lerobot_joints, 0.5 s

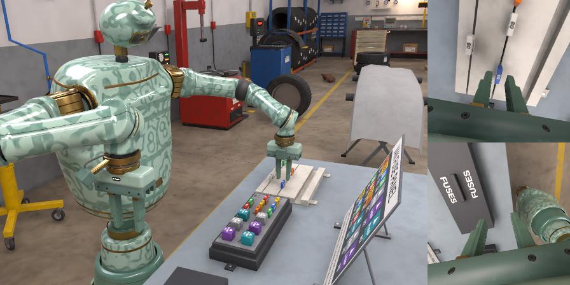R joints 111 84 -97 124 -124 118 -93, 355 -383 222, -1 0 -100, -100 -7 1, 40. L joints 77 55 -86 99 107 -97 -15, 472 306 65, 0 1 -100, 100 1 0, 22. Torso joints 357. Base. Camera 819 -911 618, -43 84 -32, 90 45 -3
{"right_j1.pos": 110.9, "right_j2.pos": 83.6, "right_j3.pos": -97.0, "right_j4.pos": 124.0, "right_j5.pos": -123.5, "right_j6.pos": 117.8, "right_j7.pos": -92.7, "right_grip.pos": 36, "left_j1.pos": 77.4, "left_j2.pos": 55.5, "left_j3.pos": -85.6, "left_j4.pos": 99.3, "left_j5.pos": 107.2, "left_j6.pos": -97.4, "left_j7.pos": -15.4, "left_grip.pos": 20, "t1.pos": 357.0, "forward.pos": 0.0, "left.pos": 0.0, "turn_left.pos": 0.0}

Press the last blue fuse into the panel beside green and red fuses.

{"right_j1.pos": 110.8, "right_j2.pos": 83.6, "right_j3.pos": -97.0, "right_j4.pos": 124.0, "right_j5.pos": -123.5, "right_j6.pos": 117.8, "right_j7.pos": -92.7, "right_grip.pos": 36, "left_j1.pos": 74.5, "left_j2.pos": 54.4, "left_j3.pos": -85.8, "left_j4.pos": 97.6, "left_j5.pos": 103.7, "left_j6.pos": -94.2, "left_j7.pos": -16.9, "left_grip.pos": 20, "t1.pos": 356.9, "forward.pos": -0.1, "left.pos": 0.0, "turn_left.pos": 0.0}
